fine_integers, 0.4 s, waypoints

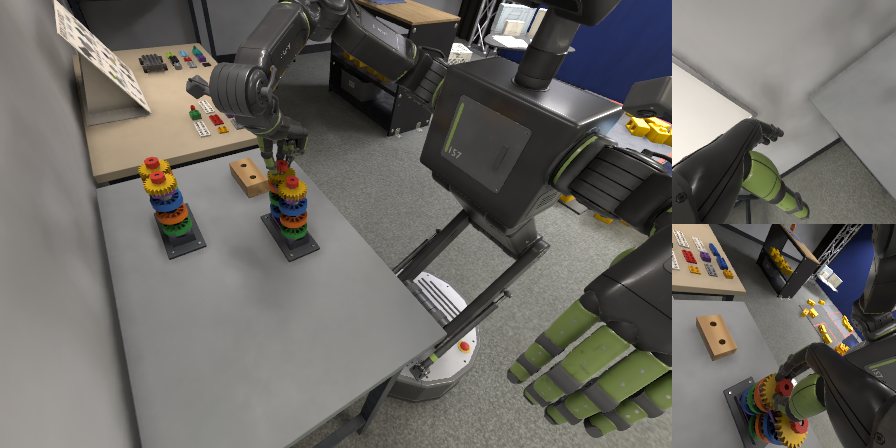R 456 -196 179, 0 -1 -100, -84 -54 0, 16, tips 15 31 124, 23 59 125, 7 64 125, -10 42 56, -22 41 51. L 417 326 309, 0 0 -100, -100 0 0, 96, tips 15 12 123, 21 -106 124, 4 -106 125, -13 -107 122, -28 -104 102. Base. Camera 669 310 565, -42 -57 -71, -84 53 7
45645,-19561,17929,27537,-14962,85,1613,1488,3064,12382,2308,5918,12461,674,6436,12516,-1036,4192,5631,-2182,4108,5112,41727,32646,30880,22171,-22190,-7,9600,1506,1199,12309,2109,-10565,12424,399,-10619,12530,-1253,-10690,12154,-2813,-10437,10222,0,0,0

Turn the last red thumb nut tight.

45758,-19384,18024,30232,-8357,154,2239,1491,2647,12414,2323,6291,12456,677,6803,12520,-1060,4211,5619,-2197,4046,5108,41713,32657,30882,22173,-22192,-9,9600,1506,1198,12309,2109,-10565,12424,399,-10619,12530,-1253,-10690,12154,-2813,-10437,10222,-4,-19,-1
